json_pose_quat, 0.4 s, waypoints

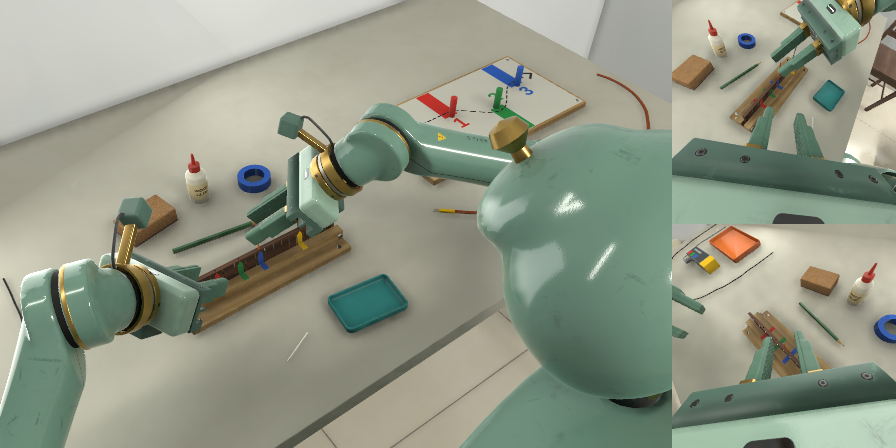R 660 39 858, 38 67 -64, 87 -49 0, 30. L 579 146 888, 38 -69 -62, -88 -48 0, 30. Camera 61 286 1491, 61 -37 -70, -52 -85 1
{"right": {"position": [0.660, 0.039, 0.858], "rotation": [0.214, -0.781, -0.457, -0.367], "gripper": 0.030}, "left": {"position": [0.579, 0.146, 0.888], "rotation": [0.224, 0.774, -0.458, 0.376], "gripper": 0.030}}

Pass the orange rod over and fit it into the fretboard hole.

{"right": {"position": [0.654, 0.029, 0.873], "rotation": [0.213, -0.781, -0.457, -0.368]}}
